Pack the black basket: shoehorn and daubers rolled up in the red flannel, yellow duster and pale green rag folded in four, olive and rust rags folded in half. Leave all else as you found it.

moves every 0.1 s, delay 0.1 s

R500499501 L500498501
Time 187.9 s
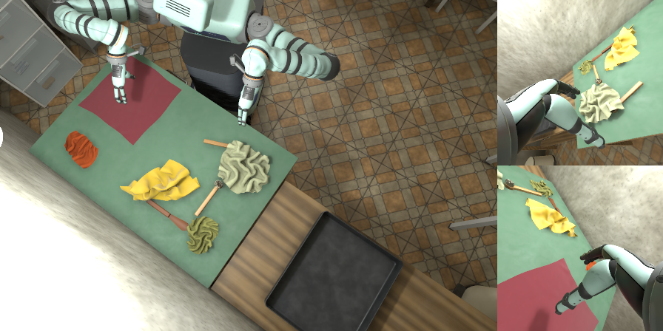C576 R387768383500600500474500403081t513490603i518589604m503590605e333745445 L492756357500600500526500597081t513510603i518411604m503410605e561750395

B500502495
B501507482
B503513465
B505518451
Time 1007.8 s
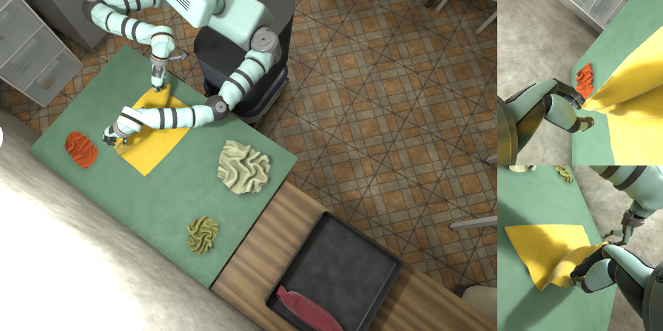C576 R412786394482598510466503406000t511531604i518540605m506542605e365743447 L376787339491596475599505486026t513480604i518442605m503441605e469769365

R518505490502504507500e524497477 L511503493503502504500
R517505490502504506500 L511503494503502503500
R516506490502504505500 L510504494503501503500
R516507491502503505500 L510505494503501503500
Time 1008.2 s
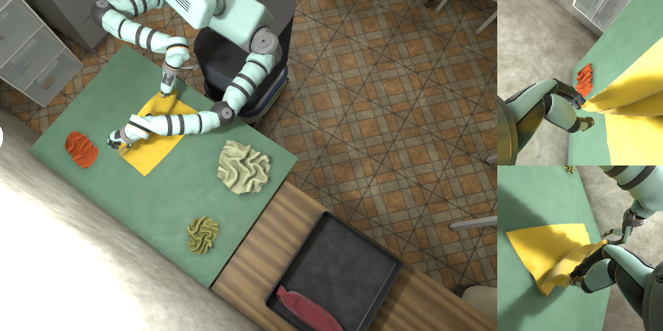C576 R419789389473595516459504409000t511531604i518540605m506542605e376739438 L379789336486597480598511484026t513480604i518442605m503441605e474774361

R515510492502503505500 L510507493503502504500
R513512492502503505500 L510510493503502503500
R512513493502502505500 L510511493503501503500
R512513493502502505500 L509510494503501503500
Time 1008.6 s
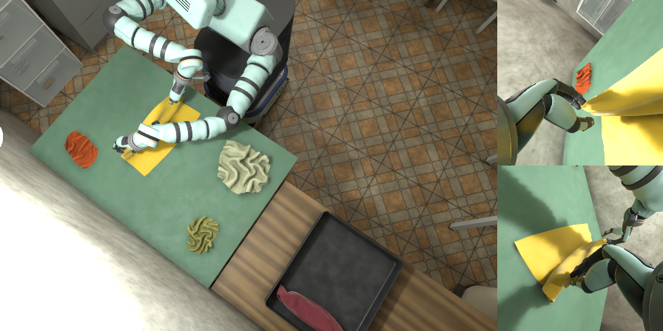C576 R425794385467592521454504411000t511531604i518540605m506542605e387739431 L383793333481597484597517482026t513480604i518442605m503441605e479779359

R512513493502502504500 L509510495503501503500
R511513494501502504500 L510511494503501502500e507508498
R511514494501502504500 L509512494503501502500e505507499
R510513494501501503500 L508513495503502502500
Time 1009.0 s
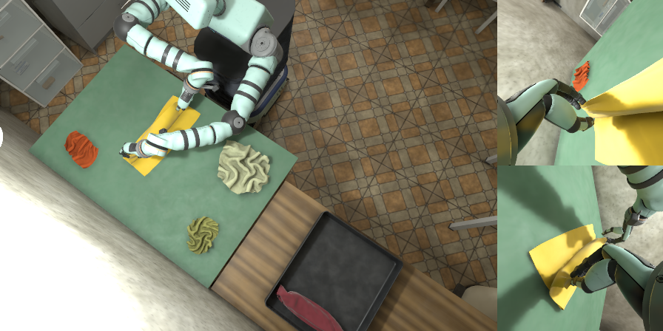C576 R430801382461589525451503413000t511531604i518539605m506542605e397742426 L387799330476597489596521482026t513480604i518442605m503441605e483783358

R509512495501500502500 L507513495503502501500
R507510496501500502500e508516492 L506511496502501500500
R505507498 L504507498501500500500
R503503500 L502503500501500501500
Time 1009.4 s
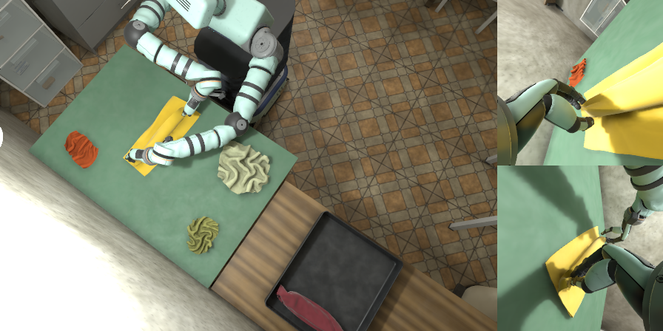C576 R434806379458586528450504413000t511531604i518539605m506542605e402746423 L390805327475597494595524481026t513480604i518442605m503441605e484787357

hold
hold
R502498500500498500500 L501498501499500499500
R504498499500497499500
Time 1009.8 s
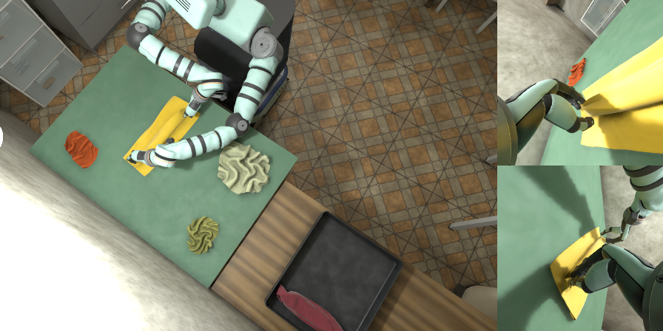C576 R434807379458587527451503413000t510531604i518539605m506542605e402746423 L390805327474596494595524481026t513480604i518442605m503441605e485787358

R505498498500496498500 L501498501500500499500
R505498498500496498500 L501499501500500498500
R504498499500496499500
R504498498500496499500 L502499502
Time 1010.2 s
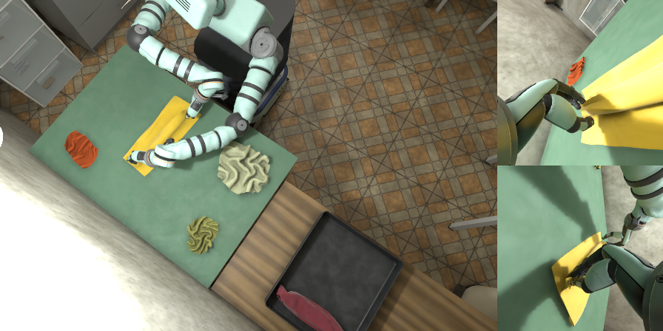C576 R436807377458587525456505410000t510531604i518539605m506542605e401748423 L391806326476597494596522481026t513480604i518442605m503441605e484786358

R505498498501496498500 L502499501500500499500
R504498499501496498500
R502498500 L500498502499500499500
hold
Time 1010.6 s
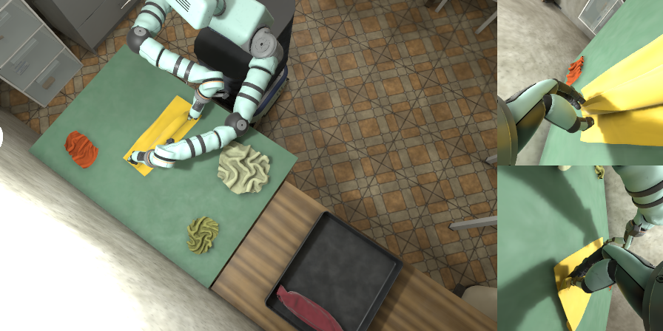C576 R438806376459588524461507408000t510532604i518539605m506542605e401750422 L391806326477597494596521481026t513480604i518442605m503441605e484786358

hold
L501498501
Li500493500m500507500
Li500491500m500513496
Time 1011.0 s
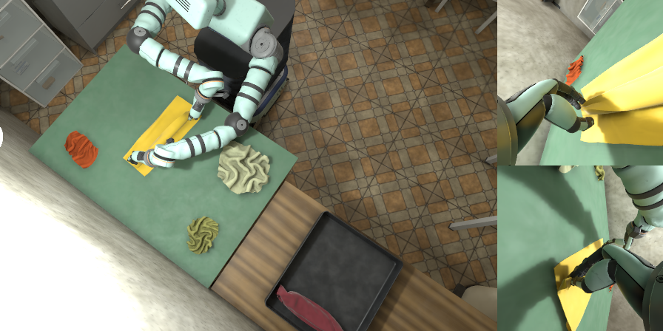C576 R438806376459588524461507408000t510531604i518539605m506542605e401750422 L391806326478597493596521481026t513480604i518440605m503442605e484786358

Lm500514496
Lm501513495
Lm501509496
Lm500505498
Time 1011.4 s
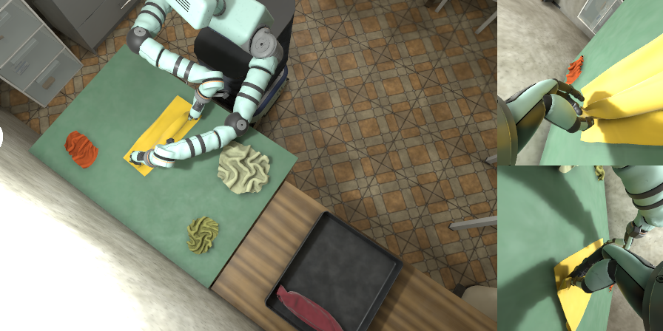C576 R438806376459588524461507408000t510531604i518539605m506542605e401750422 L391806326478597493596521481022t513480604i518433605m504459600e484786358

hold
Lm500501500
hold
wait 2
Rt506528486i497482490m498491495 L500495502500500499500t500505500i499503500m499477506
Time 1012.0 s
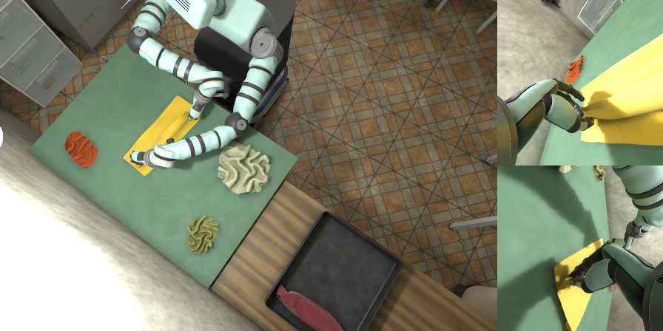C576 R438806376459588524461507408000t510531604i518539604m506542605e401750422 L391806326478597493596521481020t513480604i518433605m504461599e484786358

Rt504510495i499500498m498503499 L500492502500499498500t500511500i499498500m499471506
Rt503488501i500520502m499519501 L501490503500499497500t500516500i500492500m500470504
R501498502t503479501i500526501m500523501 L502489504501500495500t500518500i500486500m500476501
R502497502t502476501i500523500m500519500 L502489505501503495500m500484500
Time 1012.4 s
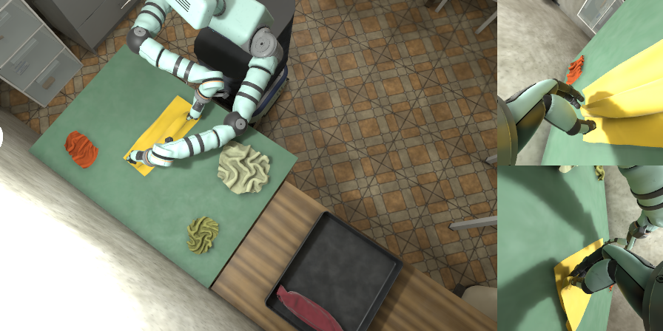C576 R438806376459588524461507408009t512529603i518549606m504552605e401750422 L391803326481598494597517482049t513492604i518428605m503432605e482782358

R502496501t500486500i500514499m500511500 L503490506501505495500
R501493501499499498500t500495500 L506491509502507493500
R500489503498499496500i500502500 L508492511502509492500i500499500
R499486504497499494500 L509494512501509493500
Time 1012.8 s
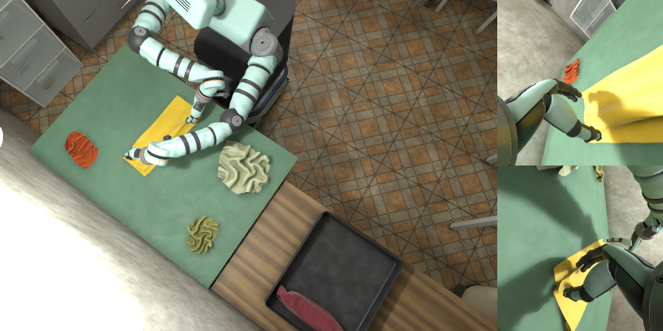C576 R439805376460589523462507408044t513510604i518568605m503567605e400749423 L394800329490600498596509473070t513502604i518420605m503419605e478777359

R498484504497498492500 L509497512501509494500
R496484505497497492500e477506506 L508498510501508494500
R493486506498496492500 L506499509500506495500
R490488506498496492500 L505500509499505496500
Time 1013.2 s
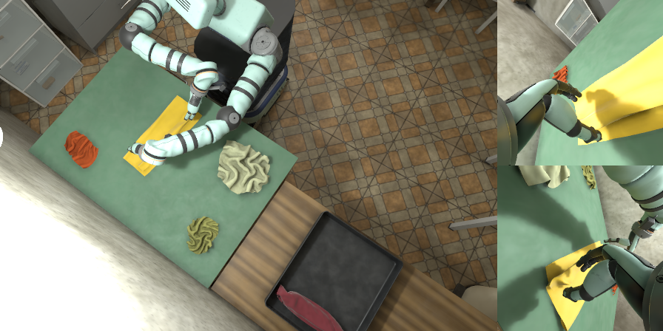C576 R438799377470594517466506406044t513510604i518568605m504568605e391749426 L397799333499600500592501461070t512502604i518419605m503419605e477775360

R489489507498496493500 L504500507499504497500
R488489507498496493500 L504500506499503498500
R488490507499496493500 L504500507499502498500
R488490507499496493500 L504500507499503497500
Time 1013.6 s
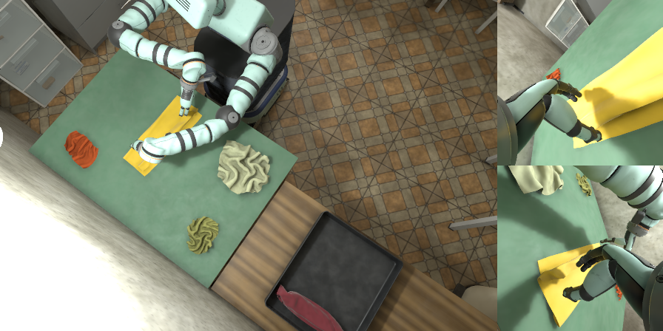C576 R433794380480597513473507404044t513510604i518568605m504568605e380752431 L399800335503600498590496456070t512502604i518419605m503419605e477775360

R488490507498496493500 L504500506499503497500
R488490507498496493500 L504499506499503498500
R489490506498496493500 L504499506499503498500
R493493504
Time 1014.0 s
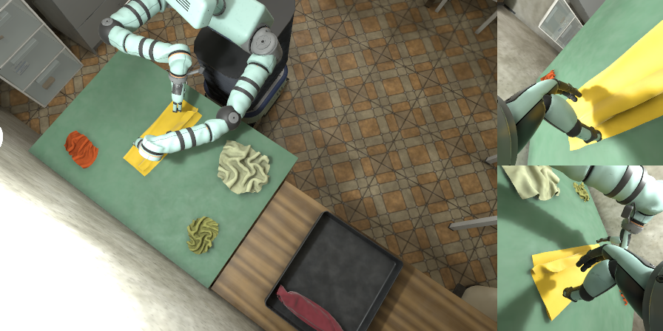C576 R428791382490599509481507402044t513510604i518568605m504568605e371756436 L400801337507600496588492452070t512502604i518419605m503419605e478776359

hold
hold
hold
hold
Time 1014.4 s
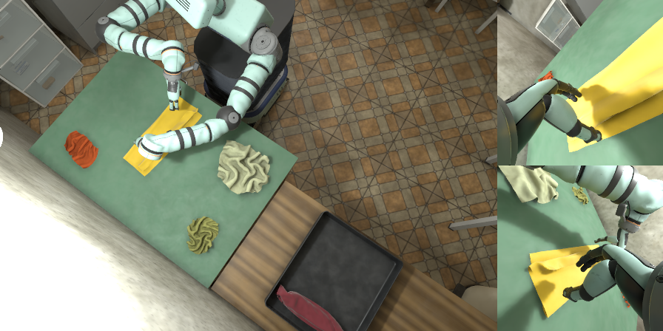C576 R427790382492599508482507402044t513510604i518568605m504568605e370756437 L401801338507600496587491452070t512502604i518419605m503419605e477775360

R497498504500499499500 L502499505500501500500t500496500i500503500m500503500
R493497507500498498500e490511506 L504499509500501501500t500490500i500508500m500508500
R490496508500499498500e488512508 L505498510501502501500t500487500i500512500m500512500
R490496507500499498500e487509510 L505498510501502501500t500487500i500512500m500512500
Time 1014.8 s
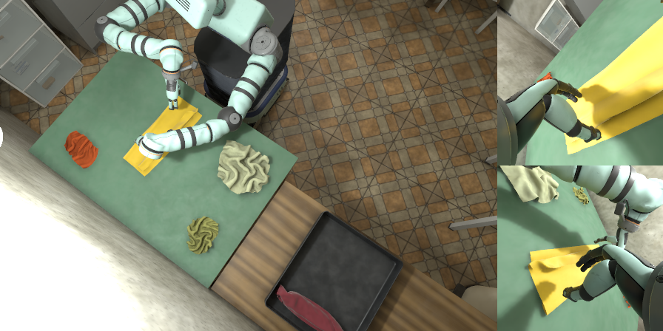C576 R425790384494599508484507402044t513510604i518568605m504568605e366758439 L401801340507600496587492451059t513496604i518425605m503424605e480777358

R489496507500499497500e488508511 L504498511501502501500t500488500i500512500m500512500
R490496508499498497500e488509511 L504498511501502502500t500489500i500512500m500512500
R490496508499498498500e488509511 L504498510501502502500t500490500i500512500m500512500
R489496508500499498500e490508510 L505500510501502501500t500491500i500506500m500505500
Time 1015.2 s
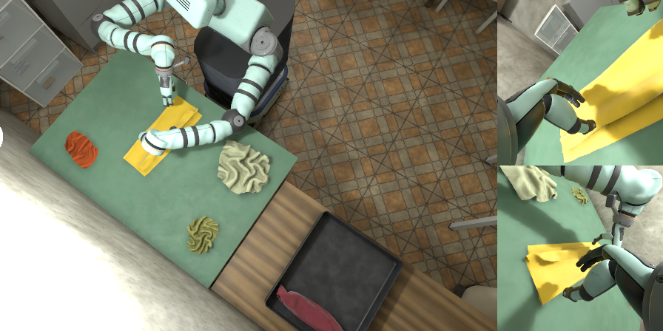C576 R420788387498600507486507401044t513510604i518568605m504568605e361760444 L403801344504600497585495448030t513482604i518440606m503439605e483780357

R489496507500499498500 L504499509501502501500t500498500i500505500m500506500
R490497507500499498500 L504499508501502501500t500497500i500503500
R490498508 L504500507t500498499i500504499m500502499
R490498508500499500500 L504500507501502501500t501486496i500510497m500505498
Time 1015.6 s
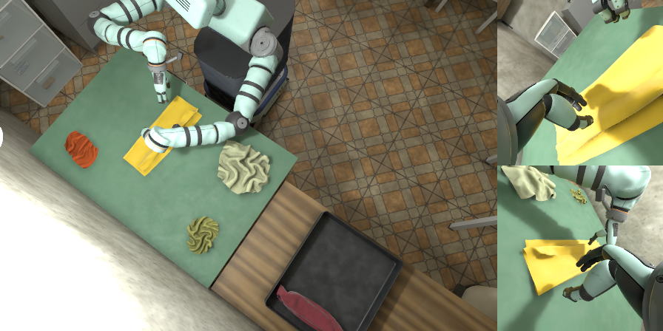C576 R416788390501600507488507401044t513510604i518568605m504568605e357762449 L404801347503600498584497445018t513477604i518446606m503446606e486782356

R489498507 L503500506t500499500i500501500m500501500
R489498507 L503500506t501493498i500505499m500503499
R489498507501499500500 L503500506500502500500t500505502i500495501m500498501
R490498507 L503500506i500496501
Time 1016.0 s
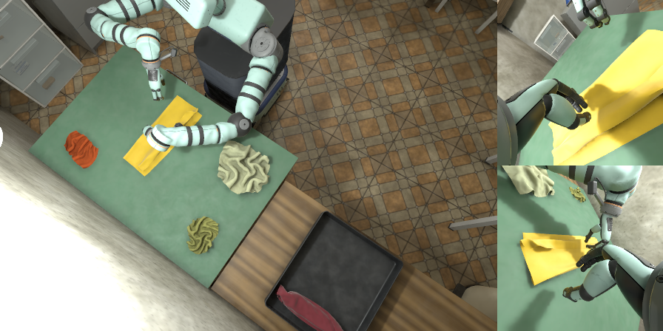C576 R411787393501600507489507401044t513510604i518568605m504568605e353763454 L405802350502600498583498444007t513470603i518452604m503449604e487783356

R490499506 L503500506501501501500
R490499506 L504500506501501501500
R490498507500499501500 L504500505501502501500
R490498507 L503500505
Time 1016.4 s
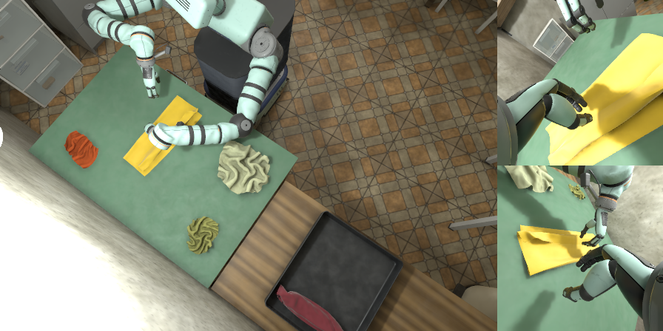C576 R406788395501600507490507401044t513510604i518568605m504568605e351764459 L407803352501600499581499442014t513474604i518447605m503447605e489785356

R490498507500499500500 L503500505500501500500
R491498506e495510508 L503500505500501500500
R495499504 L502500504
hold
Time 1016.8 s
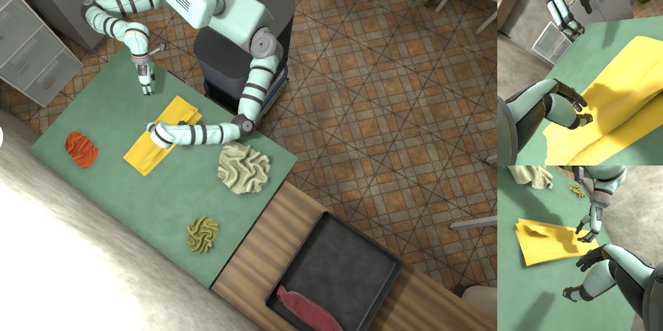C576 R401787398501600507491507401044t513510604i518568605m504568605e349766463 L407803354500600500580500440015t513474605i518447605m503447605e490786355

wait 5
R501498500
hold
hold
L501501501
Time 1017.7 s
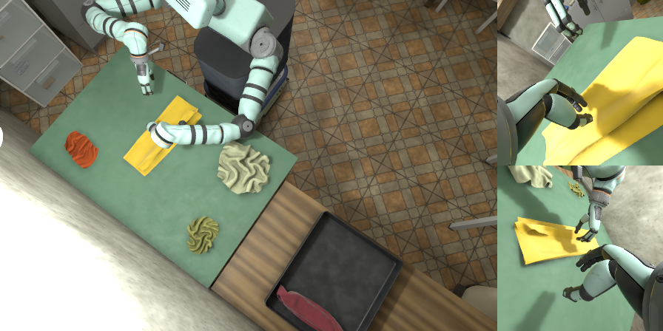C576 R401787398500600507491507401044t513510604i518568605m504568605e349766463 L408804354500600500580500440015t513474605i518447605m503447605e490786355

L501505501
L501506501
L501506501
L501506501
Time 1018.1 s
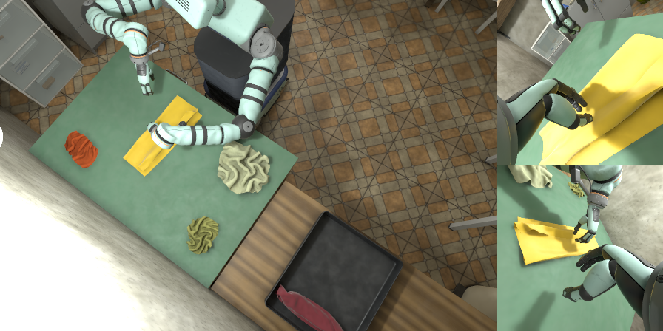C576 R401787398500600507491507401044t513510604i518568605m504568605e349766463 L408806354500600500580500440015t513474605i518447605m503447605e490788356

L501506501
L501505501
L501504501
hold
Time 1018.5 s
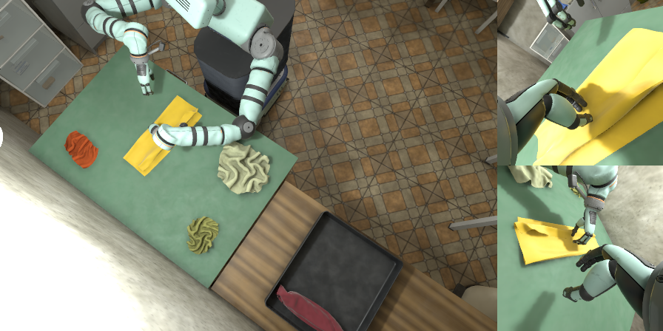C576 R401787398500600507491507401044t513510604i518568605m504568605e349766463 L408810354500600500580500440015t513474605i518447605m503447605e491790356

L501500500
L500500500
hold
Lt499503500i500498500m500497500
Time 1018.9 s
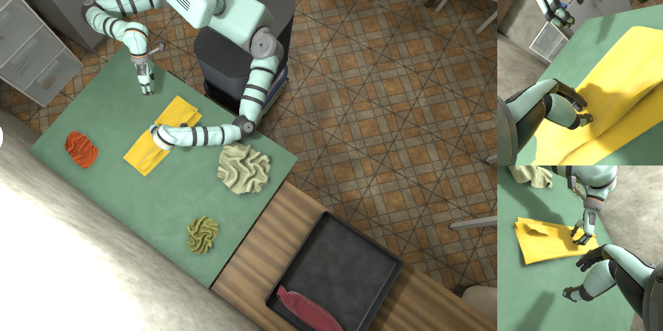C576 R401787398500600507491507401044t513510604i518568605m504568605e349766463 L408810354500600500580500440015t513474604i518447605m503447605e491790356

L502500500t499510500i500492500m500492500
L503500499t499517500i500486500m500487500
L504499498t499525499i500479499m500484500
L504499498t500531497i500475498m500482500
L504500498t500533495i500476498m500478499
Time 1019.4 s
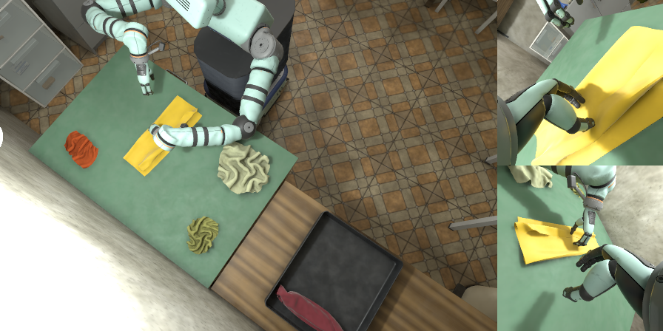C576 R401787398500600507491507401044t513510604i518568605m504568605e349766463 L408810353500600500580500440046t512490604i518430605m503432605e491790356

L504499499t501531492i500486500m500473498
L504499499t501522492i500495501m501474497
L503499499t500501500i500499500m501482496
L503498499t499490504m500499500
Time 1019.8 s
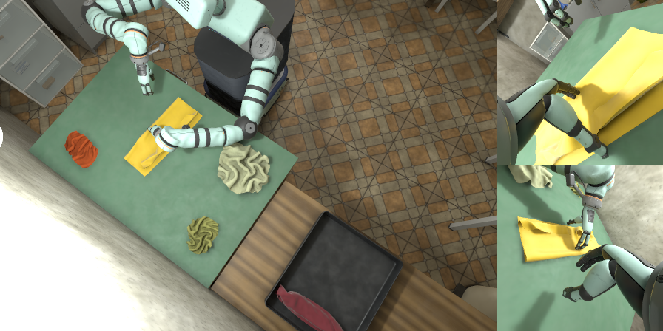C576 R401787397500600507491507401044t513510604i518568605m504568605e349766463 L410810352500600500580500440081t514523598i518411604m504403603e493790355

L504498499t499488505m500508502
L504498499m500510503
L503498499t500496502m500506502
L503499499
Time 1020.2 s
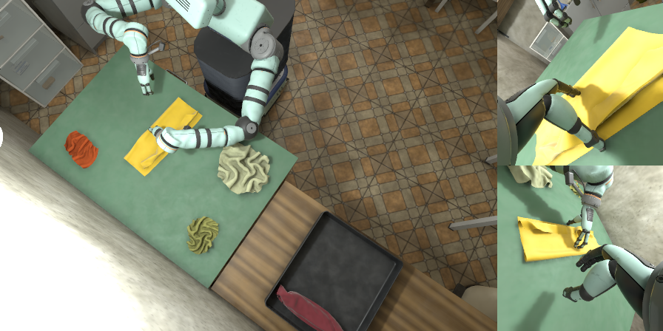C576 R401787398500600507491507401044t513510604i518568605m504568605e349766463 L411810351500600500580500440081t512512603i518413605m504409605e494790355

L504499499
L504498498m500502500
L503498498
L503499499m500503500
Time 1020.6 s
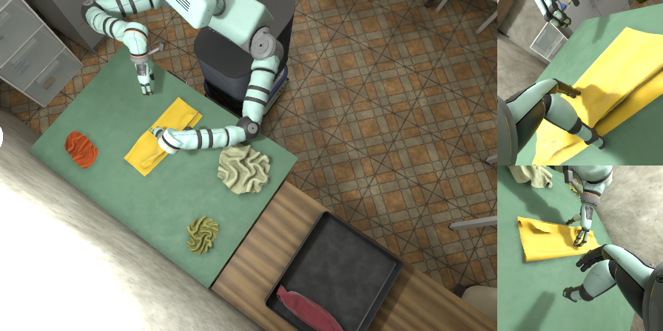C576 R401787398500600507491507401044t513510604i518568605m504568605e349766463 L412810350500600500580500440081t513510603i518413605m504409605e495790355

L504499499
L504498499
L503498499m499501501
L503499499
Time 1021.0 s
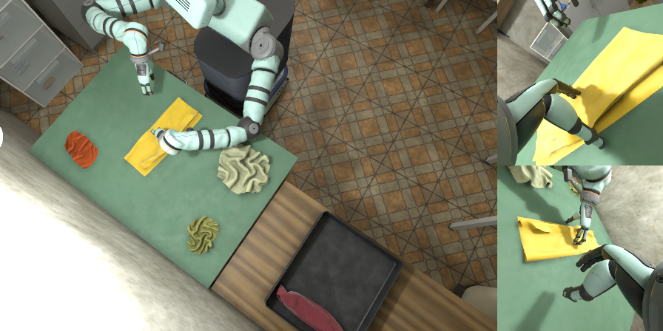C576 R401787398500600507491507401044t513510604i518568605m504568605e349766463 L413810349500600500580500440081t512511603i518413605m504411605e496790355

L504499498
L504499498m500501500
L503499499
L502499500
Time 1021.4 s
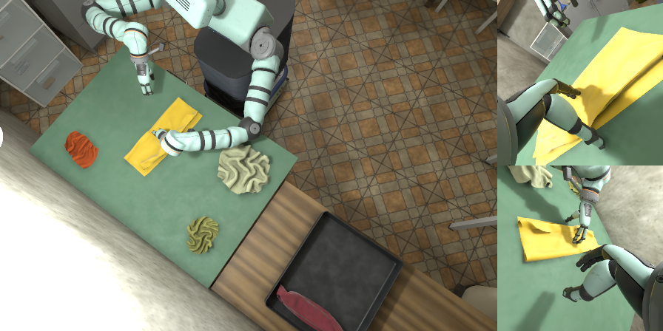C576 R401787398500600507491507401044t513510604i518568605m504568605e349766463 L414810348500600500580500440081t512511603i518413605m503410605e497790354

hold
hold
hold
Lm501502500
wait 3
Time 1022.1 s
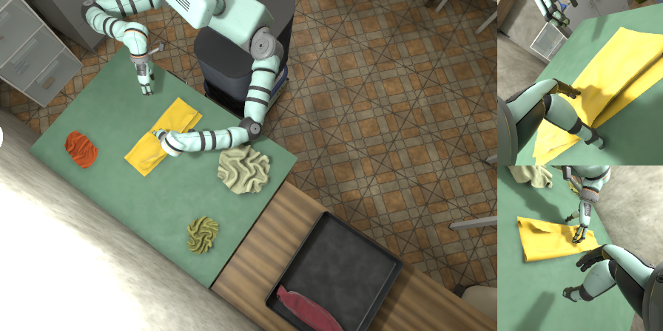C576 R401787398500600507491507401044t513510604i518568605m504568605e349766463 L415810348500600500580500440081t512511603i518413605m504410605e497790354

hold
L501499500
hold
Lm500501501
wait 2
R501499499500499500500t500506500i500494500m500494500 L502494501t500495501i500505500m499507500
R500499498500498500500t500512500i500489500m500489500 L503489501499500499500t500489501i500510500m499512500
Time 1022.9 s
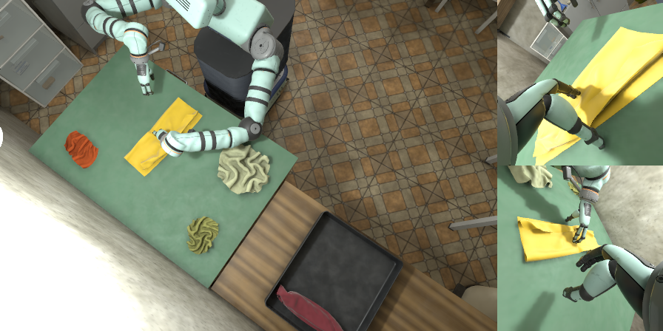C576 R401788397500600507492507401043t513511605i518567605m504567605e349766462 L415809348500600500580500440081t513510604i518415605m504412606e497790354

R500499496500497500500t500512500i500488500m500488500 L503483502499500498500t500488501i500510500m500511500
R500499493500497500500t500511500i500488500m500487500 L504479504499500498500t500487500m500512500
R501501490500496500500t500509500i500495500m500494500 L508482509498500498500t500488500i500507499m500512500
R502502486499496500500t500504500i500495500m500495500 L511487514t500496500i500501500m500501500
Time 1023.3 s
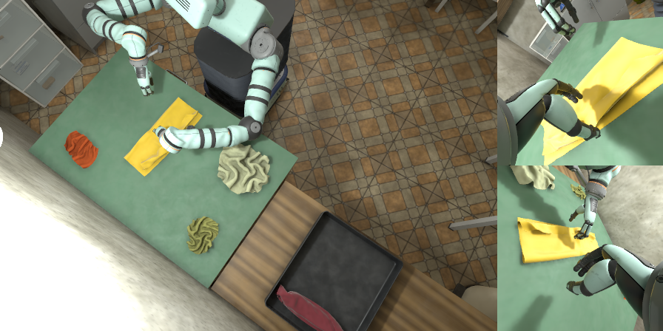C576 R401788394500600508497508400015t513525605i518553605m504552606e350768460 L417802350503600497580496440055t513494604i517426605m503427605e498785353

R503504484499496500500t500504500i500497500 L513492517499499499500t501485499i500511499m500504499
R503505484500496500500t500507498i500494499m500496499 L513496518t500497500i500503500m500503500
R502505484500496500500t500502500i500498500m500499500 L513497519500499498500i500504500
R502505484499497500500 L513496520
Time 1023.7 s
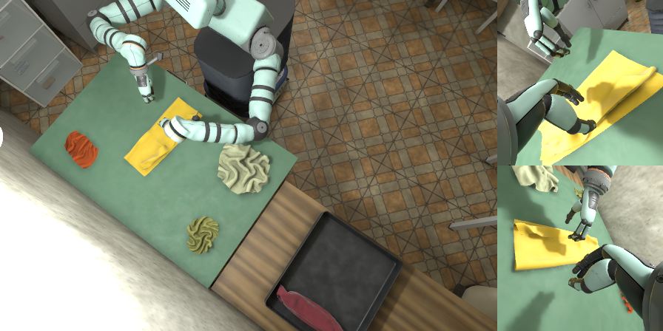C576 R402791386500600508503508400005t513531604i518548605m504549605e352772455 L423800357505600496581494442043t513487604i517432605m503431605e504784352

R503505485499497500500m500501500 L513496520500499499500
R504505485500496500500 L513497519499499498500
R504506484499496501500 L512499518
R505508484499497501500 L511500517500500499500
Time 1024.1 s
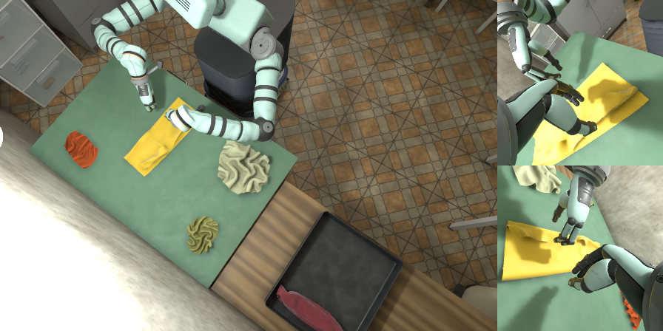C576 R403794379499600507509508401008t513529605i518549605m504550605e356776450 L428800365507600495582491443044t513489605i517433605m503432605e509783351

R507510485500497500500 L509501516500500499500
R509511486499497500500 L508502514
R509511487499497500500 L507503514500500499500
R508510488499497500500 L506502513
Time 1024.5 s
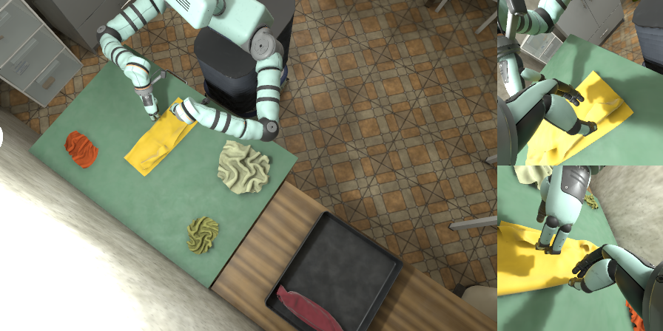C576 R407799372499600507513508401008t513529605i518549605m504550605e360780445 L432801372508600494582490443044t513489605i517433605m503432605e512783351

R507509490 L505502510
R505507493500499500500 L504501508
R503503496500499500500
L501499502
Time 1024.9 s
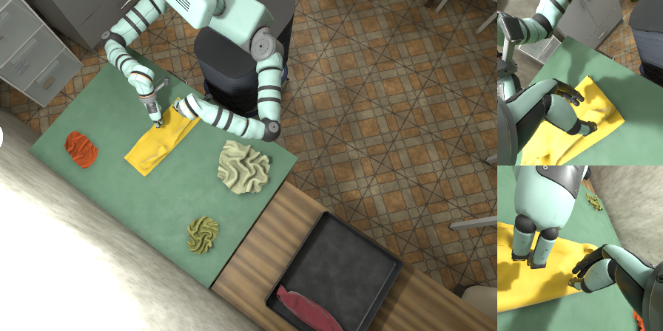C576 R409803368499600508515508402008t513529605i518549605m504550605e363783442 L433802375508599494582490443044t513489605i517433605m503432605e514784351

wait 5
R500498502
hold
R500498501
hold
hold
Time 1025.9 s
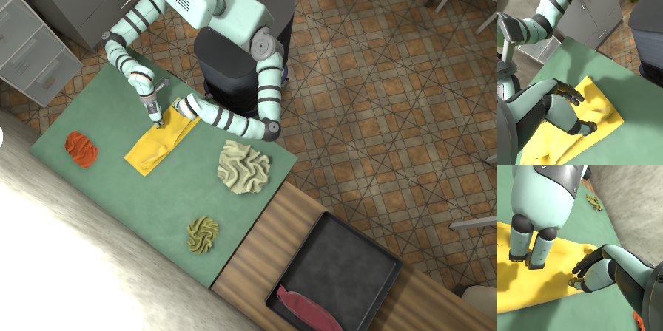C576 R409803368499600507516507401008t513529605i518549605m504550605e363783442 L433803375508600494582490443044t513489605i517433605m503432605e514784351

R500502501 L500501502
R500506502e502511500 L500504502
R500507502 L500505501
R501508501 L500505500
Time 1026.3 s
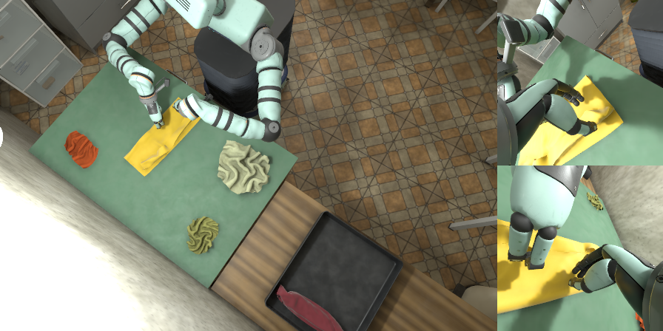C576 R409805368499600507516507401008t513529605i518549605m504550605e363785443 L433805375508600495582490443044t513489605i517433605m503432605e514785352

R501508501 L501505501
R500507501 L501505501
R500507501 L500505501
R500506501 L500504501
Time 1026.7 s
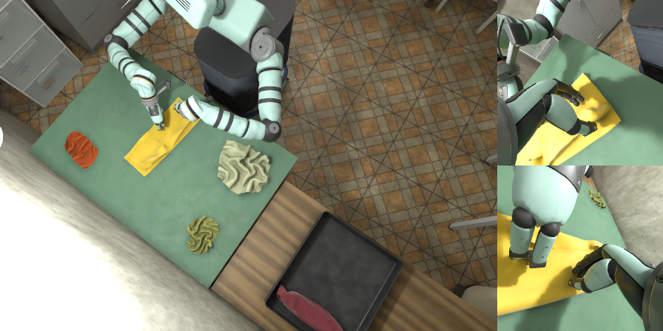C576 R409809368499600507516507402008t513529605i518549605m504550605e363788443 L433808375508600494582490443044t513489605i517433605m503432605e514787352

hold
hold
Ri500501500
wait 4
L499498501
hold
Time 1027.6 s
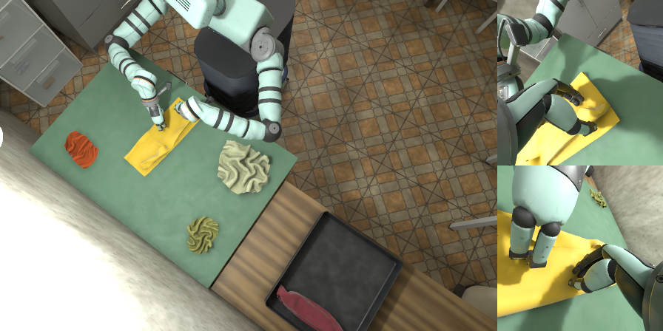C576 R409810368499600507516507401008t513529605i518549605m504550605e363789443 L433808375508600494582490443044t513489605i517433605m503432605e514787352

hold
hold
Ri500502501 L503499499
L506499497
